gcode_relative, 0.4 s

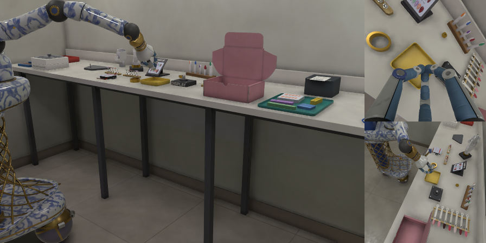R 388 -643 892, 69 -16 -71, -12 -99 10, 0, tips 0 -9 147, 6 3 146, -7 3 146. Base. Camera -1263 -1202 1153, 92 23 -30, 24 -97 -1

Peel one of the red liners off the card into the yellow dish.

G91 G1 X-1.2 Y-4.0 Z-35.9
